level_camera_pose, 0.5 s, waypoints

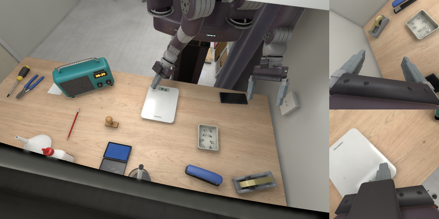R -40 669 545, -47 75 -46, -70 0 72, 0. L 392 483 337, 1 75 -66, -55 56 62, 94. Camera 711, 2 86 51, 100 -3 0
R490667386453575454430500572000 L598621334501575434445556562094

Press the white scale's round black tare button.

R490669386453575454430500572000
